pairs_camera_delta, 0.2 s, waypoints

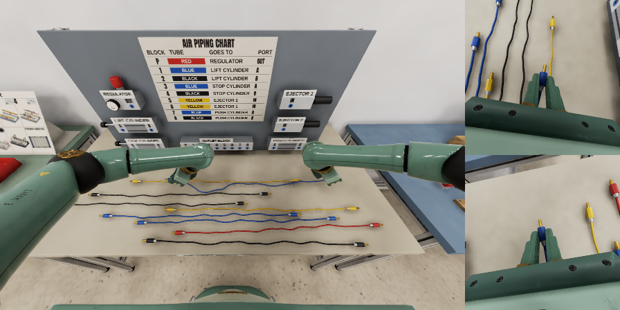R 404 93 624, 66 45 60, 11 74 -67, 13. L -240 96 623, -67 45 59, 10 -73 68, 13. Base. Head 0 47. Camera 1384, 0 -68 -73

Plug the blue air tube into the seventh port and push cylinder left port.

R: position x=-69 y=-51 z=-67 rotation rx=+0.2 ry=-16.6 rz=-19.1 grip=-12 | L: position x=+93 y=-50 z=-65 rotation rx=-0.2 ry=+17.0 rz=+18.7 grip=-13 | base forward=+0 left=+0 turn_left=+0.0
